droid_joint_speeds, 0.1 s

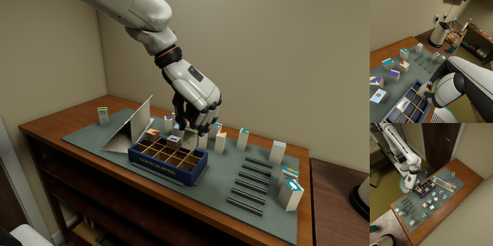R joints -2 -7 117 -52 73 76, 528 -75 168, 11 15 -98, 20 -97 -13, 18, tips 22 39 176, 21 93 178, 9 64 89, -14 60 79, -31 60 72. Torso joints 412. Base. Camera 80 -277 436, 79 40 -46, 47 -88 5

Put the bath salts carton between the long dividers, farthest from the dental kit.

[0.04, 0.08, 0.08, -0.05, 0.06, 0.45, 0.98, 0.000, 0.000, 0.000, 0.000, 0.000, 0.000, 0.000, 0.000, 0.000, 0.000, 0.000, 0.000, 0.000, 0.000, 0.000, 0.000, 0.000, 0.000, 0.00]
